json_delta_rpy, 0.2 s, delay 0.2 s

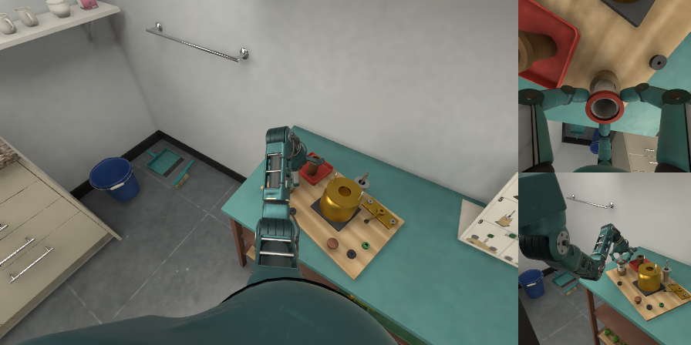R 608 101 78, 0 0 -100, -87 49 0, 49, tips 0 -33 138, 29 16 137, -29 17 137. Base. Camera 101 27 738, 58 22 -78, 35 -93 0

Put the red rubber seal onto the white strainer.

{"arm": {"grip": 0.22, "thumb": {"thumb_x": 0.0, "thumb_y": 5.5, "thumb_z": -1.7}, "index": {"index_x": -8.5, "index_y": -5.3, "index_z": -4.9}, "middle": {"middle_x": 8.5, "middle_y": -5.3, "middle_z": -4.9}}}
